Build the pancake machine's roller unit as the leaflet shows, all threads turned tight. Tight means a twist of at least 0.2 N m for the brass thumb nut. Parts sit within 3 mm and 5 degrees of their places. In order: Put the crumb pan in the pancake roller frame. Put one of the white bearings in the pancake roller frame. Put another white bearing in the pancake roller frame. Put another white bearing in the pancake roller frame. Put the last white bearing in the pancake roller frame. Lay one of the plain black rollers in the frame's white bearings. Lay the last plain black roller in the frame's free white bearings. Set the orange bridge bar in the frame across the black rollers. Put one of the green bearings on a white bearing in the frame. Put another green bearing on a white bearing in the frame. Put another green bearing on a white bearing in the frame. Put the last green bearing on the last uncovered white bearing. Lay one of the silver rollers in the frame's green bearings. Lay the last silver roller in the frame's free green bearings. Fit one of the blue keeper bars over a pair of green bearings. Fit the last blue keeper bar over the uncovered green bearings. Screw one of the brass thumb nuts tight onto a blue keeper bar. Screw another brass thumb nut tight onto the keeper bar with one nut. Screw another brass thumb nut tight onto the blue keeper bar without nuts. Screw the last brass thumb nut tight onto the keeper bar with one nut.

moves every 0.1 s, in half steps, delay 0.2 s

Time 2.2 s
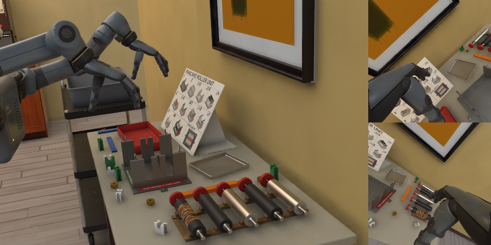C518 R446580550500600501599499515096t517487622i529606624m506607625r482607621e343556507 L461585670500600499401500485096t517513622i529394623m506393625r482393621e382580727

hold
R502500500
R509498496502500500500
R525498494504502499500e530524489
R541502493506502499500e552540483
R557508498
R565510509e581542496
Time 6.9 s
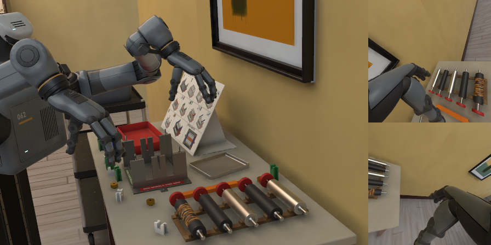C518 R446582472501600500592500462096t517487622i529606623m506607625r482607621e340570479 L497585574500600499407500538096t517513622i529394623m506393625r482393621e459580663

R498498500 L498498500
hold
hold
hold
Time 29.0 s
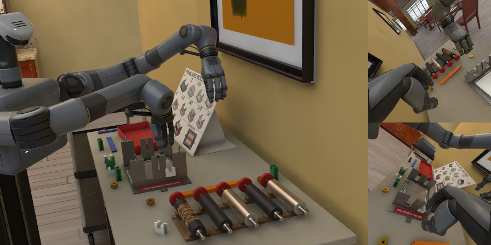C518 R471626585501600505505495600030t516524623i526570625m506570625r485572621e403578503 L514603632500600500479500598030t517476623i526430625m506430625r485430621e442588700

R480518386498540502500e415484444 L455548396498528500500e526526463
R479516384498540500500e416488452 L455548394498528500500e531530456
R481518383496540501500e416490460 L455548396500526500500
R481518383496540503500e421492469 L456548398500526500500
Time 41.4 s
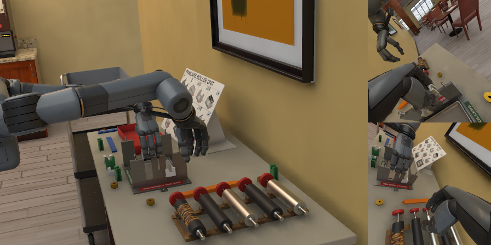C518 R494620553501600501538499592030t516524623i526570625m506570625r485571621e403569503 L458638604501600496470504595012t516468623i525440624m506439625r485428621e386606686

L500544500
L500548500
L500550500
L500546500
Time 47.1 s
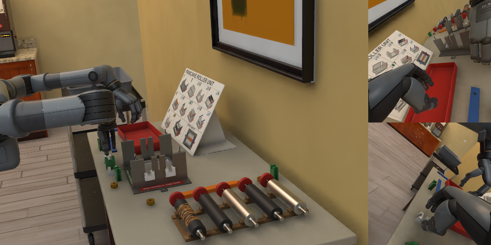C518 R412655665500600500479500598030t516524623i526570625m506570625r485571621e433583556 L429641715500600499408501540030t517476623i526430625m506430625r485429621e319600732

R500534500
R500522500
hold
R498502500
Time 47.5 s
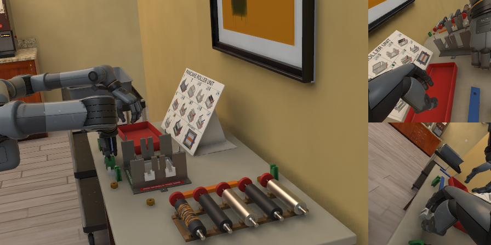C518 R413663665500600500478500598030t516524623i526570625m506570625r485571621e433588557 L429641715500600499408501540030t517476623i526430625m506430625r485429621e319600732

hold
hold
Rt500502500i500496499m500496499r500497500
R502500498t500508500i499494499m500494499r501491500
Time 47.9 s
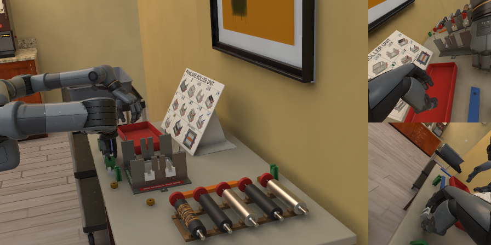C518 R412664665500600500478500598030t516524623i526570625m506570625r485571621e434589558 L429641715500600499408501540030t517476623i526430625m506430625r485429621e319600732

Rt500510500i500495500m500495500r500495500
Rt500504500i500496500m500496500r501494500
Rt500503500i500496500m500496500r500496500
R498500500t501500500i500498500m500498500
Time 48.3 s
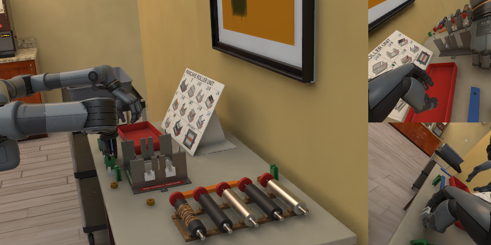C518 R413664665500600500478500598017t516531623i525565625m506565624r486564621e433589557 L429641715500600499408501540030t517476623i526430625m506430625r485429621e319600732

Rt501509498i500496499m500499499r500497500
Rt502519494i499492497m500497498
R500498500t503525490i499488495m500494497
R500486500t503522491i499487495m500493497
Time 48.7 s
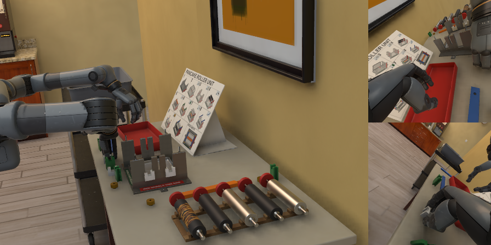C518 R412664665500600500478500598013t517533623i525562624m506563624r486560621e433589557 L429641715500600499408501540030t517476623i526430625m506430625r485429621e319600732

R500468500i499486495m500491497r500499500
R500438500i499485495m500490497e497456496
R502412500
R508390499
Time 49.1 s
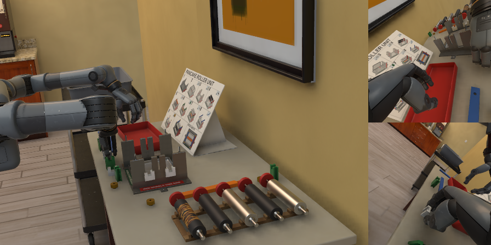C518 R412659665500600500478500598011t516536622i525563624m506564624r486558621e433587557 L429641715500600499408501540030t517476623i526430625m506430625r485429621e319600732

R517380493
R547390481498498500500
R578412470498496500500
R601438462500494500500
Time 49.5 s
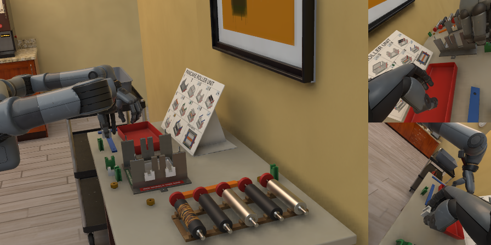C518 R415635664501600500478500598011t516535623i525562624m506563625r486558621e432574553 L429641715500600499408501540030t517476623i526430625m506430625r485429621e319600732

R610464456500494500500
R595506463498494500500e501518484 L500500500
R568538474e503522493
R538546487500498500500e504522497
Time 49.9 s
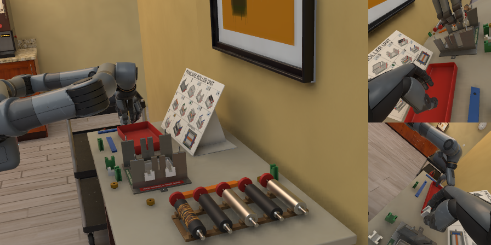C518 R437623655500600500474500597011t516535623i525562624m506563625r486558621e430572545 L429641715500600499408501540030t517476623i526430625m506430625r485429621e319600732

R513536496e502512498
R502520498e502508502
Re500500500
hold
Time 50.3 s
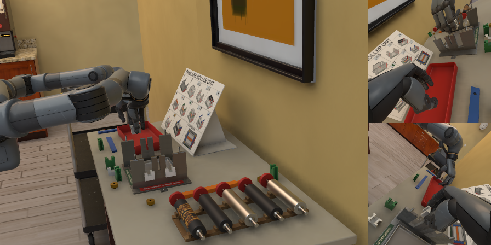C518 R444632653500600500473500596011t516535623i525562624m506563625r486558621e431576544 L429641715500600499408501540030t517476623i526430625m506430625r485429621e319600732

hold
Rt505521492i499486495m500491496r500505499
hold
Rr500505499
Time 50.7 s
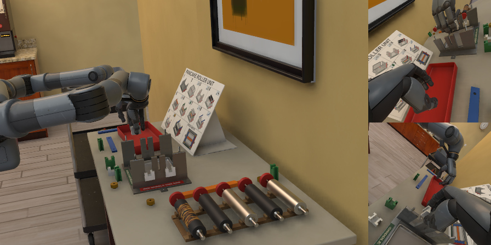C518 R444632653500600500473500596011t516535623i525562624m506563625r486558621e431576544 L429641715500600499408501540030t517476623i526430625m506430625r485429621e319600732

Rr499507500
Rr499508501
Rr499508501
Rt503521492r499508501
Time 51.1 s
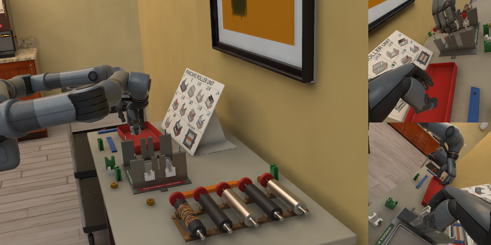C518 R444632653500600500473500596011t517535623i525562624m506563624r486566620e431576544 L429641715500600499408501540030t517476623i526430625m506430625r485429621e319600732

Rr499508500
hold
hold
R500508498504500499500
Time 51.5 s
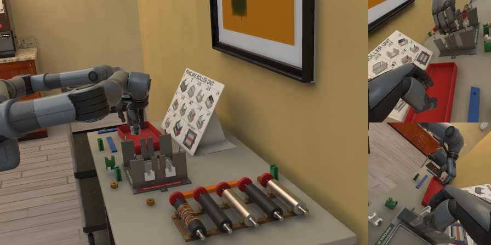C518 R444632653500600500473500596011t517535623i525562624m506563624r485577621e431576544 L429641715500600499408501540030t517476623i526430625m506430625r485429621e319600732

R499518496506500501500
R499524494506502501500
R499524496504502501500
R500524498
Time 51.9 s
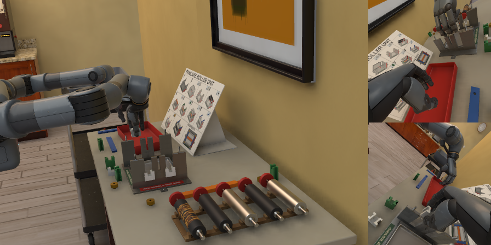C518 R444635652500600503473497596011t517535623i525562624m506563624r485578621e431578543 L429641715500600499408501540030t517476623i526430625m506430625r485429621e319600732

R500526500
R500536500
R500544500
R500548500
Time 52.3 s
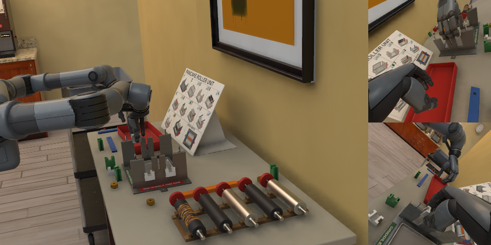C518 R444641652499600504474496596011t516534623i525562624m506563624r485578621e431581542 L429641715500600499408501540030t517476623i526430625m506430625r485429621e319600732

R498548500
R498544500
R500540498502500500500e500510502
R500528498e501506504 Le500498500
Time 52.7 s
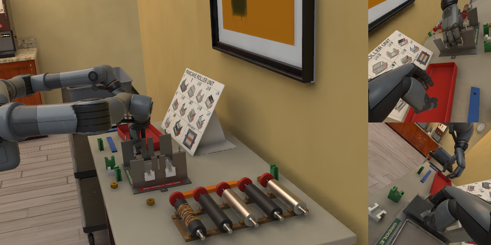C518 R444651652499600504474496596011t516534623i525562624m506563624r485578621e432585543 L429641715500600499408501540030t517476623i526430625m506430625r485429621e319600732

R500514500
R498506500
hold
hold
